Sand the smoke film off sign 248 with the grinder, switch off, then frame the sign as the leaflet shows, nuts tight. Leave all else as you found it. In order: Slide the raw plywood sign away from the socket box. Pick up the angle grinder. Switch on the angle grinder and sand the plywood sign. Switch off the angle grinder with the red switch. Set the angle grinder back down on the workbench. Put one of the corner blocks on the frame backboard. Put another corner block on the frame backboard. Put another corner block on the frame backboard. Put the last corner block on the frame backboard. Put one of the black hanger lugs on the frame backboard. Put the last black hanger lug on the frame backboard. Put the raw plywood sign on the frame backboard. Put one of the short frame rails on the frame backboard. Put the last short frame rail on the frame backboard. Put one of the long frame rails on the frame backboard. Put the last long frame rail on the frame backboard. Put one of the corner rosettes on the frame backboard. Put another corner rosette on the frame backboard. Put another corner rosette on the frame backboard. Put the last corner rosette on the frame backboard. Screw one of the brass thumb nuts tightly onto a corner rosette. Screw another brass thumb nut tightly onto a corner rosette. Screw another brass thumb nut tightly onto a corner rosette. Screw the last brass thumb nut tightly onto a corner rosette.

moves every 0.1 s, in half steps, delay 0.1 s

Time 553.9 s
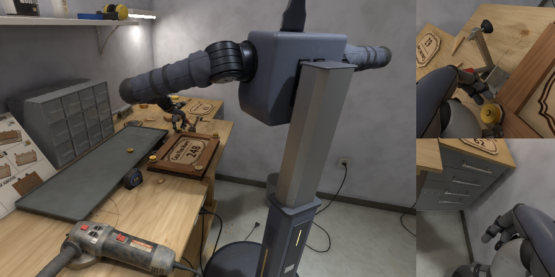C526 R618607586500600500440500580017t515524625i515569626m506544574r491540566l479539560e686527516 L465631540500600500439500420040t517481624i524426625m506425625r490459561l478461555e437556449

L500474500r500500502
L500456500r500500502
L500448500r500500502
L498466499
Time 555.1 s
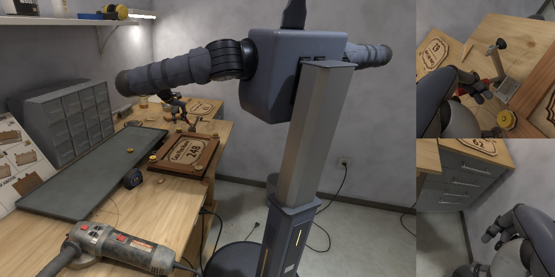C526 R618604586500600500440500580017t515524625i515569626m506544574r491540566l479539560e686524516 L465618540500600500439500421041t516481624i524426625m506425625r490459566l479461559e435548448

R501448498e501456496 L500450500e498456499
R501458498e500462500 L500458500e500462500
R500464500e499464502 L500464500e500464500
R499464502e499464502 L500464500e500464500
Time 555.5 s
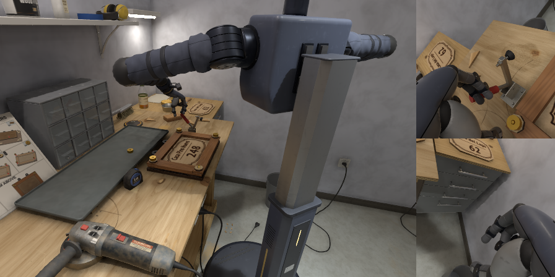C526 R618593585500600500440500580017t515524625i515569626m506544574r491540566l479539560e687515515 L465607540500600500439500420041t516481624i524426625m506425625r490459566l479461559e434539447

R500466500e499464502 L500464500e500464500
R500472500e499466504 L500472500e502466501
Re499480504 Le503480503
hold
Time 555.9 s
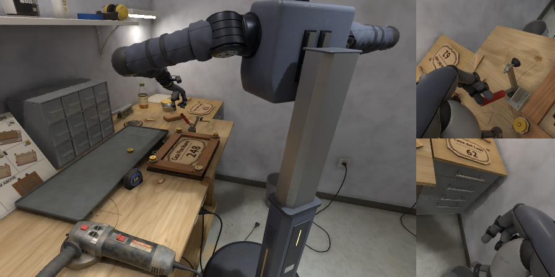C526 R618586586500600500440500580017t515524625i515569626m506544574r491540566l479539560e686507515 L465600540500600500439500421041t516481624i524426625m506425625r490459566l479461559e435531447

hold
hold
hold
hold
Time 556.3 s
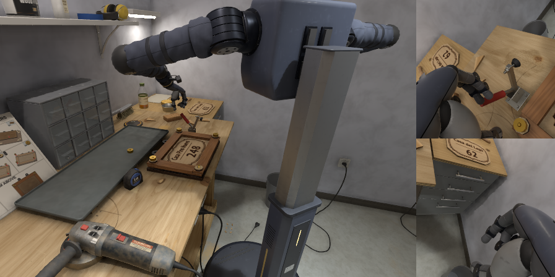C526 R618586586500600500440500580017t515524625i515569626m506544574r491540566l479539560e686506516 L465600540500600500439500421041t516481624i524426625m506425625r490459566l479461559e435530448

hold
hold
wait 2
Le503510499
Le507526492
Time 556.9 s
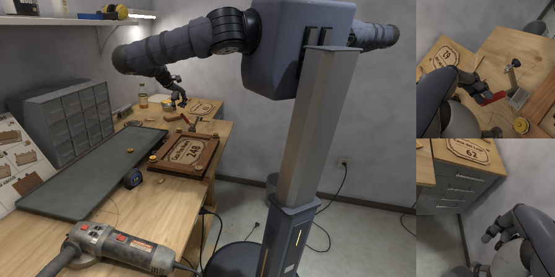C526 R618586586500600500440500580017t515524625i515569626m506544574r491540566l479539560e686506516 L465600540500600500439500421041t516481624i524426625m506425625r490459566l479461559e435531447

Le510536489
Le514542490
Le516544491
Le518544491
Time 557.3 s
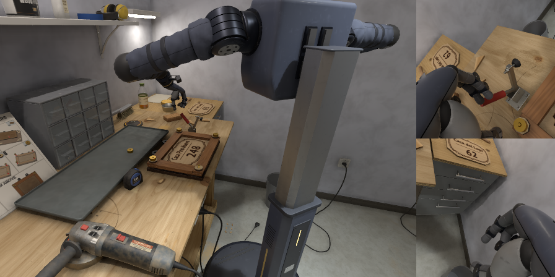C526 R618586586500600500440500580017t515524625i515569626m506544574r491540566l479539560e686506516 L465600540500600500439500421041t516481624i524426625m506425625r490459566l479461559e437537446

Le521544495
Le523544495
Le527544497
Le530546500
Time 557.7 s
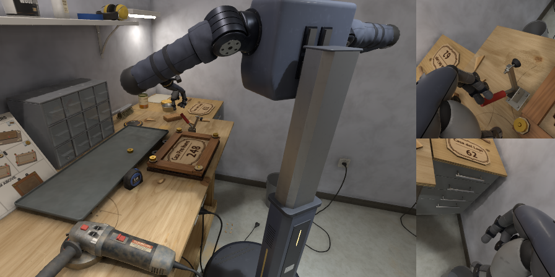C526 R618586586500600500440500580017t515524625i515569626m506544574r491540566l479539560e686506516 L465600540501600500439500420041t516481624i524426625m506425625r490459566l479461559e441547444

Le531544502
Le530542504
hold
hold
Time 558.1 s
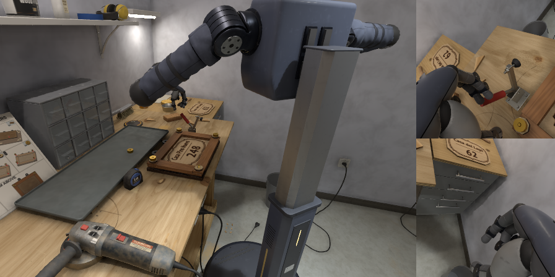C526 R618586586500600500440500580017t515524625i515569626m506544574r491540566l479539560e686506516 L465600540501600500440500420041t516481624i524426625m506425625r490459566l479461559e448557444

L500498500
hold
hold
L484498484500494500500
L465498467500486500500t500493500i499503500m500503500r500500499
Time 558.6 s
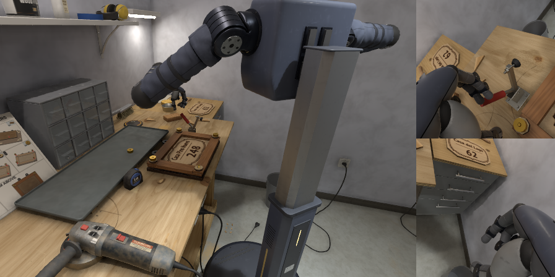C526 R618586586500600500440500580017t515524625i515569626m506544574r491540566l479539560e686506515 L465600540500600500440500420041t516481624i524426625m506425625r490459566l479461559e449557444

L445498447500478500500t499498500i500501500m500502500
L431498431500470500500t500492499i499505499m500504499
L424498427500468500500t500502500i500499500m500500501
L424500427500468500500t500502501m500500501
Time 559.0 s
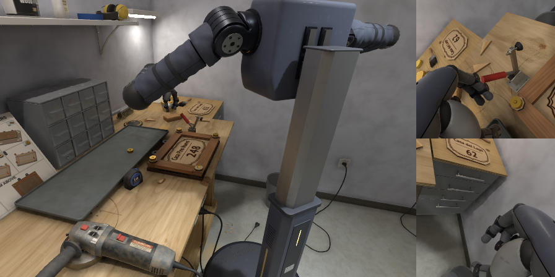C526 R618586586500600500440500580017t515524625i515569626m506544574r491540566l479539560e686506515 L454599529500600500454500411034t515477624i524428625m506427625r490459566l479461559e444555430

L425504429500468500500i500498501r500500501e492470421
L427506430500468500500
L427510430500468500500
L425512429497470501500
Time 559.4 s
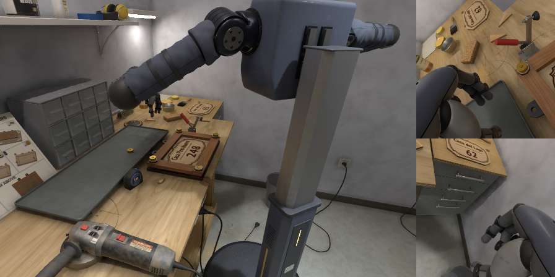C526 R618585586500600500440500580017t515524625i515569626m506544574r491540566l479539560e686506516 L437600513500600500477501403037t515479625i523427626m506427626r490459566l479461559e442547412

L425516429497470501500
L427520430500468500500
L435528437500472500500
L446540449500478500500
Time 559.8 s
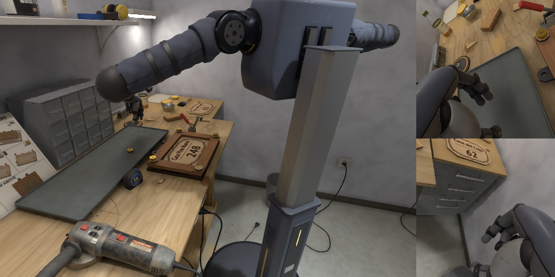C526 R618586586500600500440500580017t515524625i515569626m506544574r491540566l479539560e686506516 L420603497500600500501500400037t515479625i523427626m506427626r490459566l479461559e441537399

L466566469499486502500
L486586486499494502500
L496580499
L499558502
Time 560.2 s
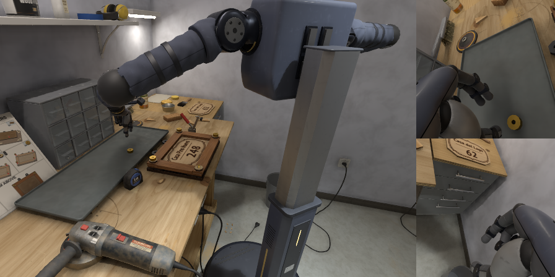C526 R618585586500600500440500580017t515524625i515569626m506544574r491540566l479539560e686506516 L412617490500600500513500401037t515479625i523427626m506427626r490459566l479461559e444542398

L502530501
hold
hold
hold
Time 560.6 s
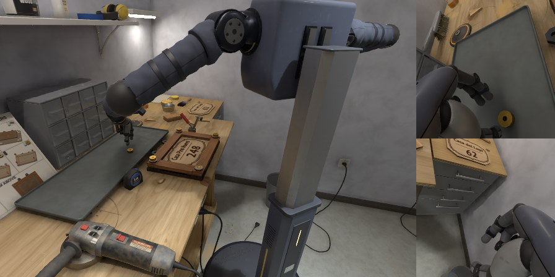C526 R618586586500600500440500580017t515524625i515569626m506544574r491540566l479539560e686506516 L412625490500600500512500401037t515479625i523427626m506427626r490459566l479461559e446548400

hold
hold
L498500499
hold
hold
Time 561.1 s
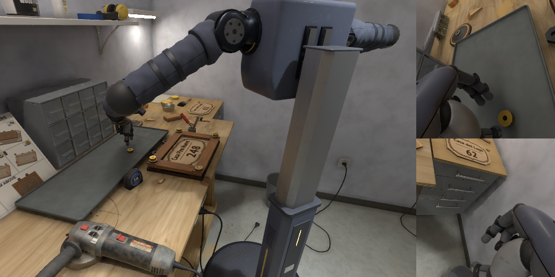C526 R618586586500600500440500580017t515524625i515569626m506544574r491540566l479539560e686506516 L412625490500600500512500401037t515479625i523427626m506427626r490459566l479461559e446547400

hold
L500510500
L502524501
L502538501
L502544501
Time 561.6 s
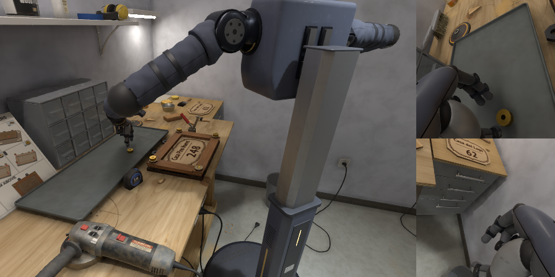C526 R618586586500600500440500580017t515524625i515569626m506544574r491540566l479539560e686506516 L412627490500600500512500401037t515479625i523427626m506427626r490459566l479461559e447549401

L502536501
L500524500
L500518500
L500514500501500498500
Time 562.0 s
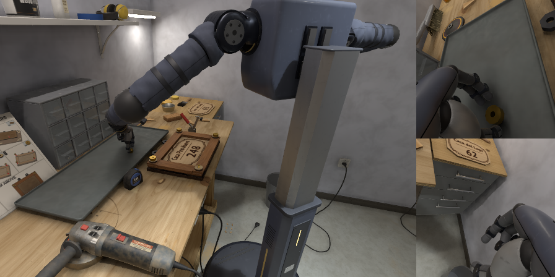C526 R618586586500600500440500580017t515524625i515569626m506544574r491540566l479539560e686506516 L412635490500600500512500401037t515479625i523427626m506427626r490459566l479461559e449554404

L500508500
L500502500500500500500
hold
hold
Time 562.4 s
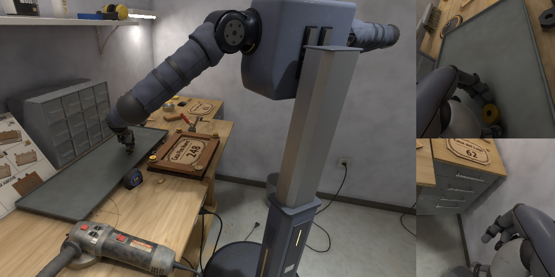C526 R618586586500600500440500580017t515524625i515569626m506544574r491540566l479539560e686506516 L413637490501600500512500401037t515479625i523427626m506427626r490459566l479461559e450556405

L500500500t500490500i500509500m500509500
Lt500487500i500513500m500513500
Lt500487500i500513500m500513500
Lt500497499i500502499m500502499r500500499
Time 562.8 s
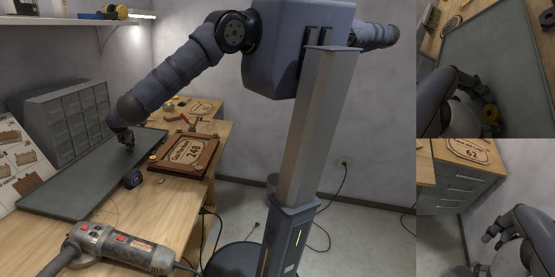C526 R618586586500600500440500580017t515524625i515569626m506544574r491540566l479539560e686506516 L412637490500600500512500401023t515472625i524434626m507434626r490459566l479461559e450556405

Lt501490496i499503498m500502497r500500498l500500499
Lt502483494i499505497m499505496r500500497l500500497
Lt502482494i499508497m499507496r500500497
Li499509497m499509497r500500497l501500497
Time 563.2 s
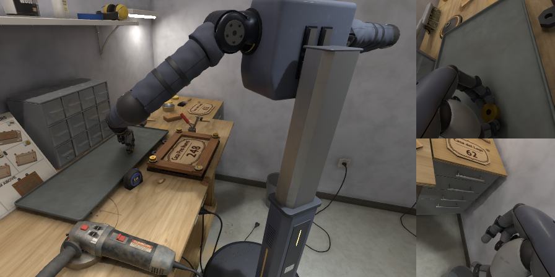C526 R618586586500600500440500580017t515524625i515569626m506544574r491540566l479539560e686506516 L413637490500600500512500401020t515471624i524435626m506435625r490459565l479461558e450556405

Lr500500497l501499498
Lr500500497l501499498
Lr500500497l500500498
hold
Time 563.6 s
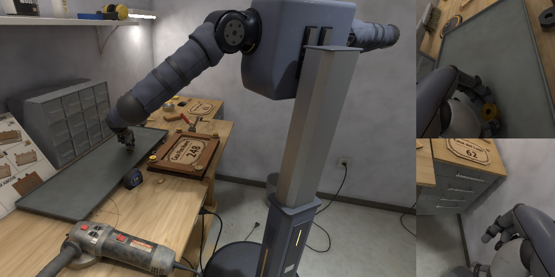C526 R618586586500600500440500580017t515524625i515569626m506544574r491540566l479539560e686506516 L413637490500600500512500401019t515470624i524436625m506436625r491460561l479460555e450556405

Lm500508497r499500497l500500498
L500496500
L500492500
L500486500r500499499l500499499
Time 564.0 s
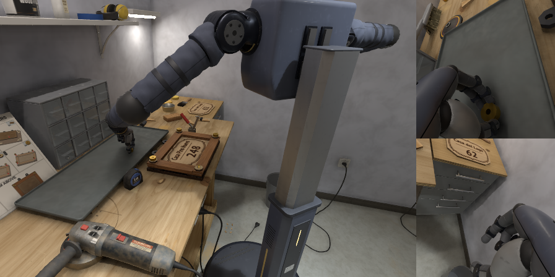C526 R618586586500600500440500580017t515524625i515569626m506544574r491540566l479539560e686506516 L412637490500600500512500401019t515470624i524436625m506436625r490460558l479460552e450555405

L500480500
L500476500
L500470500r500499499l500499499
L500474500
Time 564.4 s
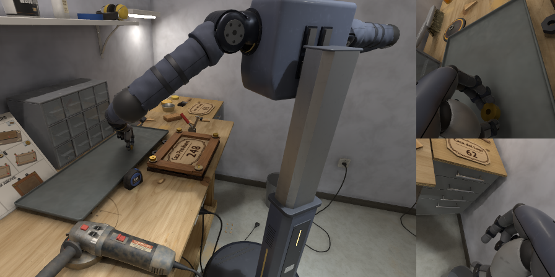C526 R618586586500600500440500580017t515524625i515569626m506544574r491540566l479539560e686506516 L412632490500600500512500401019t515470624i524436625m506436625r490459557l478459552e449553403

L501488498
Lt501484496r500498499
hold
hold
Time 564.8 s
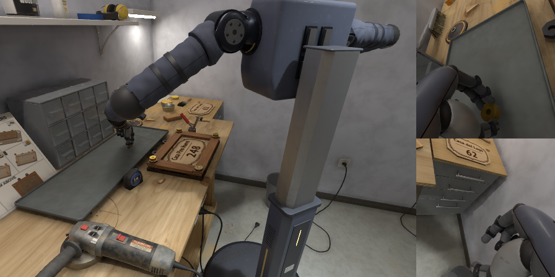C526 R618586586500600500440500580017t515524625i515569626m506544574r491540566l479539560e686506516 L413630490500600500512500401019t515471624i524436625m506436625r490457556l478458551e448551402

hold
hold
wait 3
L500478500
L505458498500502500500
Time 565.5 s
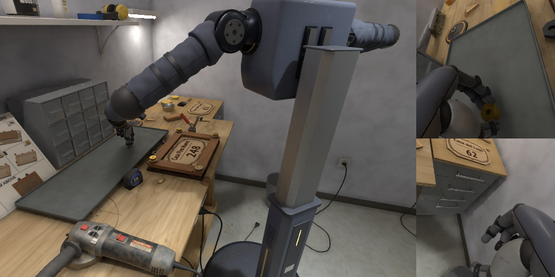C526 R618586586500600500440500580017t515524625i515569626m506544574r491540566l479539560e686506516 L413628490501600500512500401019t515471624i524436625m506436625r490457556l478458551e447550401

L527456488500512500500
L553468476500524500500
L568478469500530500500
L576486463500534500500
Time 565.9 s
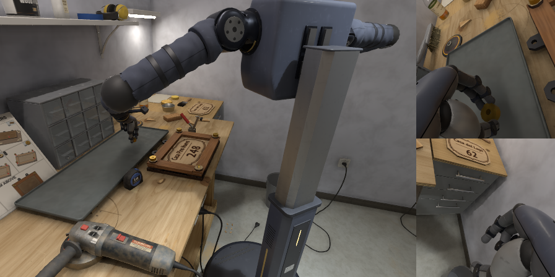C526 R618586586500600500440500580017t515524625i515569626m506544574r491540566l479539560e686506516 L420621487500600500500500400019t515471624i524436625m506436625r490457556l478458551e446543396

L578490464501534498500
L578490466499534497500
L578492464498536499500t501483495i498509498m500508497
L578492464500536500500
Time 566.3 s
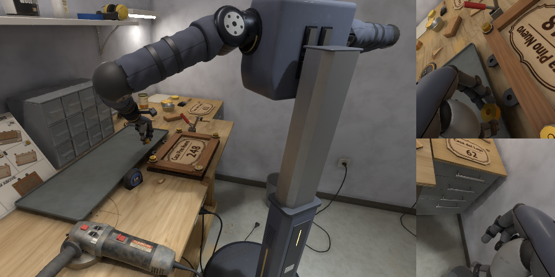C526 R618586586500600500440500580017t515524625i515569626m506544574r491540566l479539560e686506516 L440618477500600500470500405019t515471624i524436625m506436625r490457556l478458551e445532387

L578494464501534498500e496468488
L578496464499534497500e498474489
L578498464498534499500e501484490
L578500466500534500500e503490492
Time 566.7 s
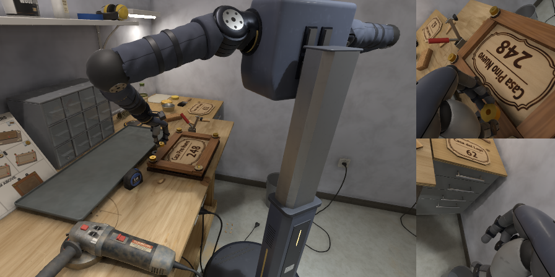C526 R618586586500600500440500580017t515524625i515569626m506544574r491540566l479539560e686506516 L455618470500600500449500414019t515471624i523436626m506436625r490457556l478458551e445527385

L578502464501536498500e502492494
L578504464501536498500
L578506464500534500500
L578506464498534499500
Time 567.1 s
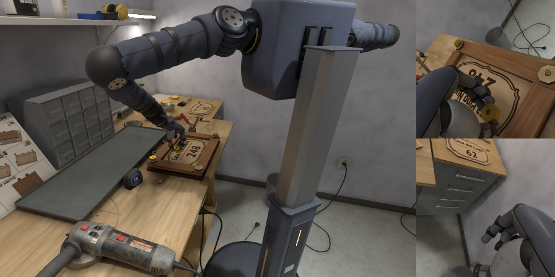C526 R618585586500600500440500580017t515524625i515569626m506544574r491540566l479539560e686506516 L473618463500600500428500431019t515471624i523436626m506436625r490457556l478458551e445525384

L578504464498534499500
L573504466500532500500
L561504472501526498500
L543502481501520498500
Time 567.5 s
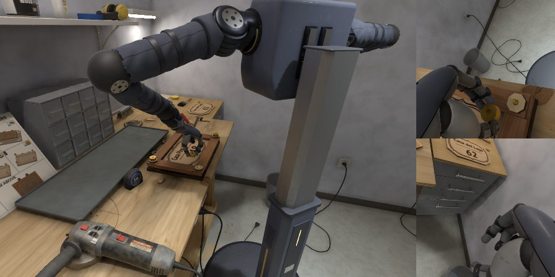C526 R618586586500600500440500580017t515524625i515569626m506544574r491540566l479539560e686506516 L489620455499600500413499451019t515471624i523436626m506436625r490457556l478458551e446528383

L523500489
hold
hold
hold
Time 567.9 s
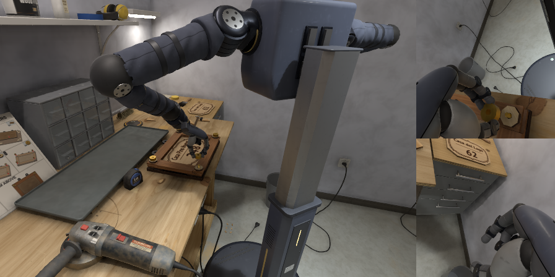C526 R618586586500600500440500580017t515524625i515569626m506544574r491540566l479539560e686506516 L494620453500600500410500457019t515471624i523436626m506436625r490457556l478458551e447530383

L505518493
L509534486498502499500
L506530489
L502520494500500500500
